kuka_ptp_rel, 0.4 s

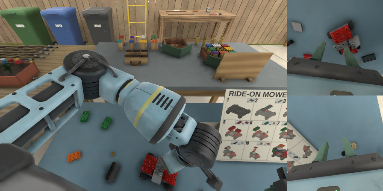R joints 122 68 -105 136 83 -81 -20, 359 -281 862, 0 -1 -100, -100 3 0, 41. L joints 120 5 -106 109 81 -84 -28, 385 -15 832, 13 14 -98, -72 69 0, 54. Torso joints 389. Base. Head 20 43. Camera 199 28 1297, 69 25 -68, 34 -94 0

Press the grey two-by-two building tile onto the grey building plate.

L: PTP_REL {A1 -4.26, A2 -4.37, A3 3.85, A4 -19.20, A5 5.65, A6 0.81, A7 26.74}
